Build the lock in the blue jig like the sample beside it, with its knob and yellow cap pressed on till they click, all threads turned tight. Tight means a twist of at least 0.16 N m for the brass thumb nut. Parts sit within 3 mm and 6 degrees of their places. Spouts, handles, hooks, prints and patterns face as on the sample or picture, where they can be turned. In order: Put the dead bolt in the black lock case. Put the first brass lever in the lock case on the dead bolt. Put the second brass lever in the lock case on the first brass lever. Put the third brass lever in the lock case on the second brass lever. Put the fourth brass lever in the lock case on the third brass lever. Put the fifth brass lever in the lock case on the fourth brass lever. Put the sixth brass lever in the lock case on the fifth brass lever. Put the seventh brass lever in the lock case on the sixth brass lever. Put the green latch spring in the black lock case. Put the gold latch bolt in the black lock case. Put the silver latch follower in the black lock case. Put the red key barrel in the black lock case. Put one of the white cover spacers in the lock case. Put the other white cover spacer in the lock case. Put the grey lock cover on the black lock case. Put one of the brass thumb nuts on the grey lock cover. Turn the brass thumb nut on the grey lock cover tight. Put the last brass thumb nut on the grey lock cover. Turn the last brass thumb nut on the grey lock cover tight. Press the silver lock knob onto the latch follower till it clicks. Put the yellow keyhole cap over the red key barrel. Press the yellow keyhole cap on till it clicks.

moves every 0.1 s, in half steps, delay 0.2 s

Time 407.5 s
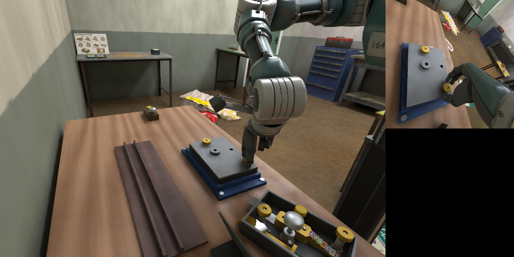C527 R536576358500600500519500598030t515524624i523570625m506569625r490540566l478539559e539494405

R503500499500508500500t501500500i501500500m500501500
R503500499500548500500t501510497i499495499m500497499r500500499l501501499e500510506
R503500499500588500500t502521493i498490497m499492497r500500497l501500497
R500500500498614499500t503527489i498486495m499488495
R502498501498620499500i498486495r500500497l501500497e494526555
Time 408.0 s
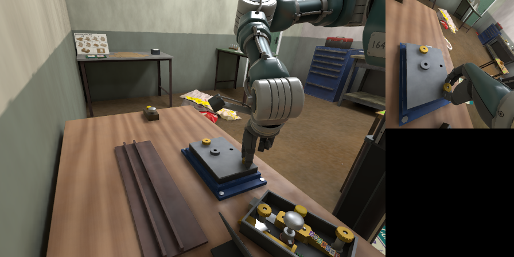C527 R537576358499600500530500596020t515529624i524564625m506564625r490540566l479539559e539495406

R502498501498620499500t504522492r500500497l501500497
R502498501500618500500t505524491i497486495m500490496r500500497e494514581
R502498501498620499500t505525490i497485495r500500497l500500498
R503498499499620502500i498485495r500500497l500500498e501508603
R503498499497620501500t505525491
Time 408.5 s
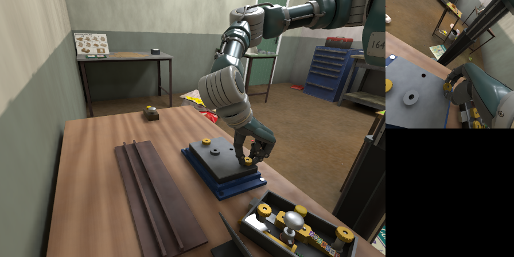C527 R536576358499600500593501536015t514532624i524563625m506562624r490540562l480539555e537501420

R503498499497618501500e511492609
R503498499497620501500t505523491i497486495m500491496r500501498l500501499
R503498499499616502500t505521492e513466584
R503498499497594501500t504520493i497487496m500492497e507456554
R503498499497570501500t504519494i498487496m499493497r499501499l500501499
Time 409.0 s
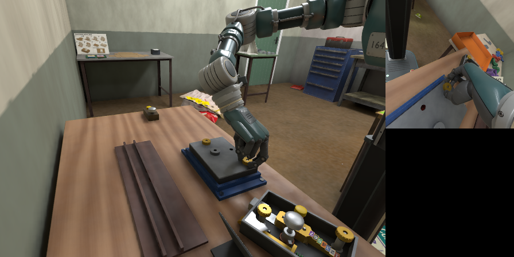C527 R536576359499600500571501430015t514532624i524563625m506562624r491540558l479539553e539501446

R501498498499558502500
R503498499500554500500t503512496i499491497m500496498r499501499l500501499
R503498497500554500500r500501499l500501499e502484511
R505500498500554500500t503511497m500497499r500502499e511526526
R505498498498556499500t503514496m500496498e524568539
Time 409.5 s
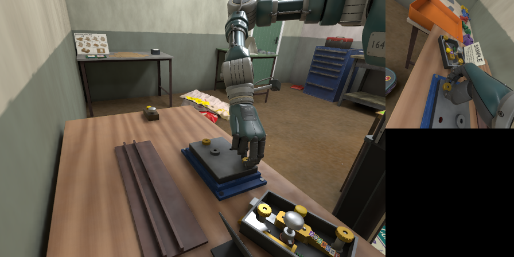C527 R536576359498600500514501401016t515532624i524563625m506562624r490541557l478541551e540489454

R503498497500556500500t505518495i498490497m499494498e531590537
R503500499500564500500t507523492i498488496m499491496e534596528
R501500498501582503500t508525491i497487496m499490496
R501500498499602502500i497487495
R501498498499614502500t509524491
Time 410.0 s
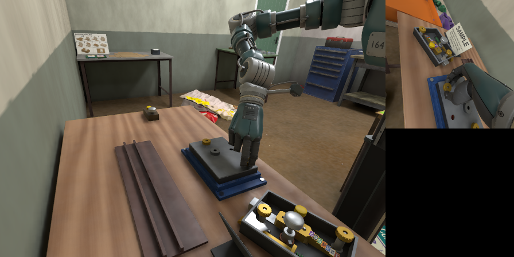C527 R536576359499600500472500404016t512531624i524562625m506562624r490543556l478542550e545505461

R501498498499610502500t511523492i498488496e511574438
R501498496501572503500t513521493i498488496m500493497
Rt515519493i497489496
R498498499502506501500t513518494i497491497m500494497
Rt513516495i497492498m500494498
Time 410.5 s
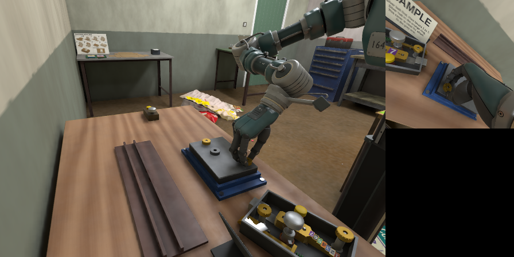C527 R536576358499600499408499460014t510532624i525560625m505562624r490543556l478542550e550523452

Rt511515496i498493498m500495498
Rt505507498i499496498m500497499
Rt498500500i500499500m500500499
R500498500502498501500t498500500i500501500m500501500
R503494499t499500499m500502500
R503492499500470500500t500500499i500502499m500503500
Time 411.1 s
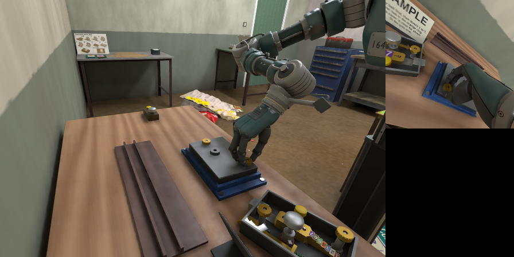C527 R536576358499600500407499463017t513529624i525562625m505562624r490543556l478542550e550524451

R503490499501426498500t500498499i500503499m500504500
R502494501501398498500t501494500i500506500m500506501r500499502l500499501e489424562
R503496499500392500500t502495501r500498506l501498505
R503498497500398500500t502497501i499504501m501503501r500498504l500498504
R503498497498414499500t502500500r500497504l501499506e474414501
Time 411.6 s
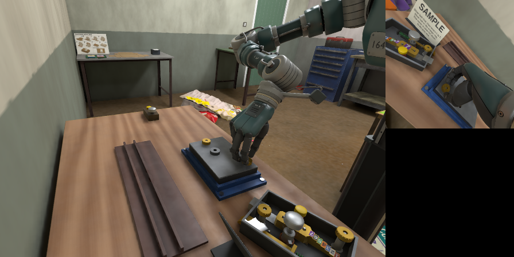C527 R536574359499600501430500429024t512526624i525566625m506566624r490543556l478542551e548516459

R501498498498428499500r500498504
R501498498500434500500l501500504
R501498498500436500500m500501500l500500502
R501498498500436500500r500500502
R503500499500436500500r500501501l500500501e493510478
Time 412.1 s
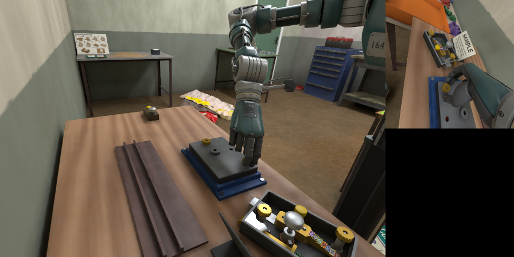C527 R536574359498600500495500400030t514524624i524570626m506569625r490539563l479539558e542496459

R505500498500432500500r500501501
R505498498500418500500r500501501
R505500498501400498500e487530433
R503498497501388498500
R502498494500382500500
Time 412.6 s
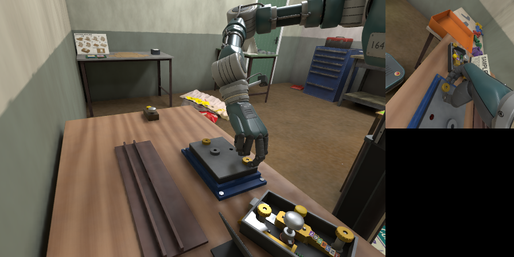C527 R536574359498600500551501414031t515524624i524570626m506570625r490540565l478539559e540499452

R503500497500380500500e489506391
R504500500502380501500
R504500501501380503500e498488394
R502500501501380503500
R500500500501380503500e506478412
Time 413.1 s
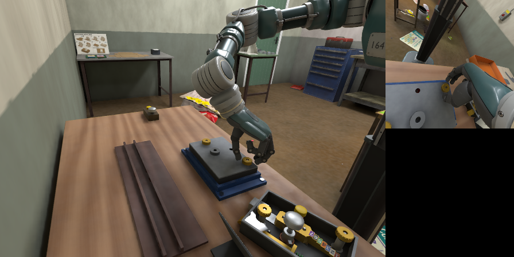C527 R536574358500600499600500497031t515524624i524570626m506570625r490540566l478539560e537501428

R502500501503380503500
R502504501503380503500e508474441
R502508501501382503500
R500506500501416503500
R500502500502462501500
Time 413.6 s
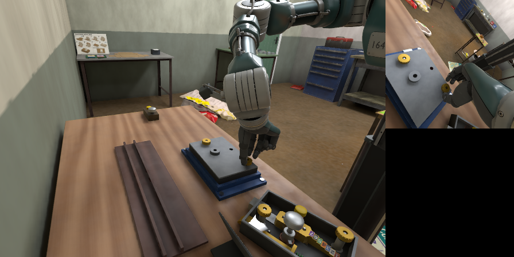C527 R537574358500600499554501584031t515524624i524570626m506570625r490540566l478539560e538497409

hold
hold
hold
R503502499499500502500t500503501i500494500m500495500
R503504499499498502500t500504501
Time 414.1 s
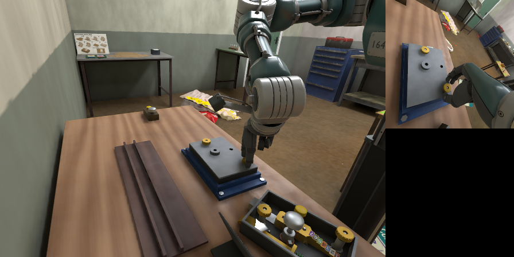C527 R536575359500600500520500598031t515524624i524570626m506570625r490540566l478539560e539495406

Ri500494500m500495500
Rt500506500i500496500m500495500
Rt501504499i500497499m500499499
R503500499500506500500t501511497i499494498m500495498r500500498l500500499
R503500499500542500500t502519493i498490496m499492496r500500497l501500497e500510504
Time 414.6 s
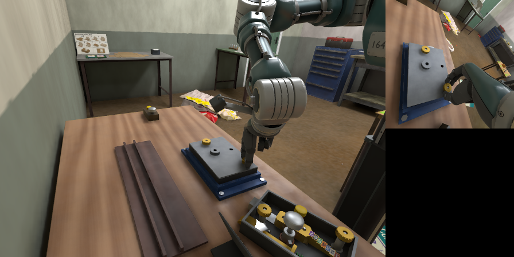C527 R536576358499600500519500598020t515529625i524563626m506564626r490540566l478539560e539495406

R503500499500580500500t502518494
R503498499498604499500t503518494i498489497m499492497r500500497e496524528
R504498500498608499500t506519494i498488497m500491497r500500497l501500498
R503498499498610499500t508520493i498488496l500500498
R503498499500610500500t511523492i497487495m500490496r500500497l500500498e495520569
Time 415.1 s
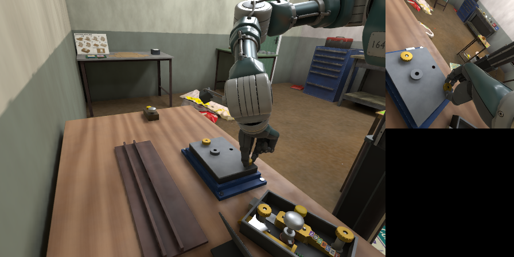C527 R536576358499600500567501574015t510532623i524562625m506563624r490540562l479539557e539498409

R500498500500610500500i497487495l500500498
R503498499499608502500t515520493i497489496m500492497r500501497l500501498e498508589
R499498502499610502500t516517495i498490497m500495498l500501498
R500498504497610501500t516513496m500498499l500501498e507504604
R500498504497610501500t515510497i497490497m500501500r499501498l500501498
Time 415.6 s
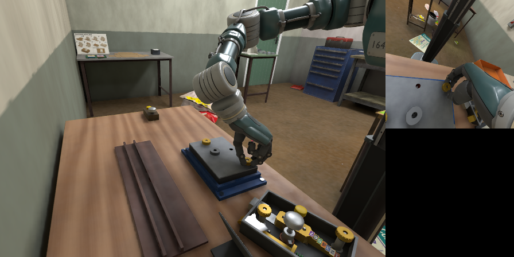C527 R536576358499600500599501490010t507535622i525562625m506558623r490540558l479540553e537502426

R503500508500608500500t513505499i498492498m500504502e515486596
R505500508500606500500t507501500i499495498m500503501r500501499l500501499
R506500511500600500500t507499501i499496499m500502501r500502499e509456566
R511500511498568499500t507499501i500495499m500499500r500502500e505462538
Rt509498502i499495499
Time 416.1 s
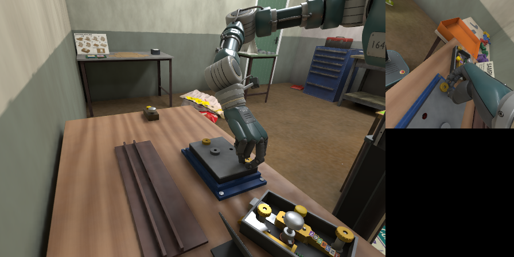C527 R535576357499600500551501414005t507540621i524560625m506560624r490542556l478542551e540500449

Rt508499502m500498500
Rt507498502l501500501
Rt507497502i499495499m500500501r500499501l501499501
Rt507496502i500496499m500502501
Rt507491503i500501500m500505501r500498503l501498502
R507508505t507486503i500507500m500509501r500498507l501498506
R507504505t506484503i500509500m500510501r500499505l500499504
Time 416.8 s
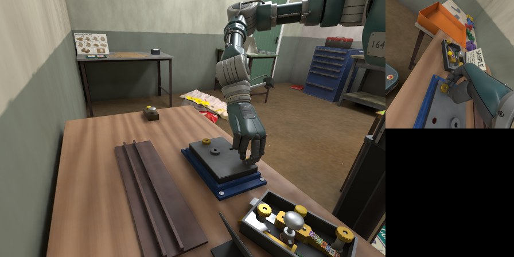C527 R535575358499600498530499405005t508540622i524561626m506559625r490542557l479541552e541495455

R507504505504478501500t507483502m500507500l500499503e502524494
R507508503504440501500t506485502r500500502l500500502e500544477
R505504498502418501500t502494501
R504500495500440500500t499500500r500500502
R503498497500474500500t499503500r500500502l500500502
